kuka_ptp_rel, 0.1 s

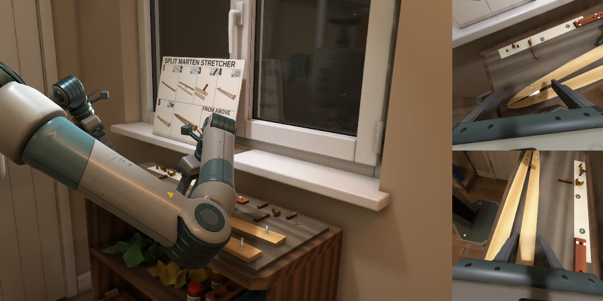R joints 40 44 -35 111 -96 93 -44, 539 -197 34, -3 50 -86, 100 7 0, 52. L joints 56 36 -58 141 -130 109 68, 510 131 96, 45 -12 -88, -26 -97 0, 128. Torso joints 711. Base. Camera -118 -1000 453, 69 68 -25, 70 -71 1

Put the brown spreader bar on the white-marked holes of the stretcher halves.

R: PTP_REL {A1 0.32, A2 0.00, A3 0.07, A4 0.01, A5 0.24, A6 0.24, A7 0.18}
